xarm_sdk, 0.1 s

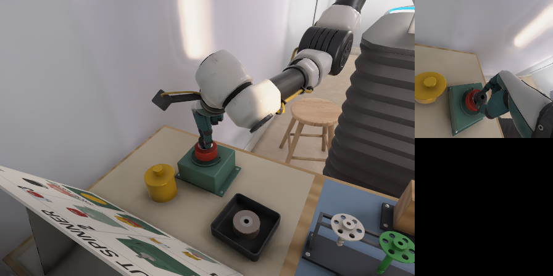R 526 -342 118, 0 0 -100, -54 -84 0, 14, tips 15 27 124, 15 66 125, 6 45 63, -10 43 56, -22 42 51. Base. Camera 861 -9 486, -57 -55 -61, -65 76 -8
arm.set_servo_cartesian([526.1, -342.2, 117.9, -179.8, -0.2, -32.6])
arm.set_gripper_position(120)
arm.move_thumb(15.2, 26.9, 124.2)
arm.move_index(14.9, 65.7, 125.3)
arm.move_middle(6.4, 45.3, 62.5)
arm.move_ring(-10.3, 42.9, 55.9)
arm.move_little(-21.9, 41.6, 50.8)
base.move(0.0, 0.0, 0.0)

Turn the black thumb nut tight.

arm.set_servo_cartesian([526.4, -341.7, 118.3, -179.8, -0.1, -31.4])
arm.set_gripper_position(0)
arm.move_thumb(16.2, 32.4, 122.1)
arm.move_index(15.9, 59.2, 123.3)
arm.move_middle(6.4, 44.6, 63.2)
arm.move_ring(-10.4, 43.3, 55.8)
arm.move_little(-21.4, 41.2, 51.3)
base.move(0.0, -0.2, 0.0)
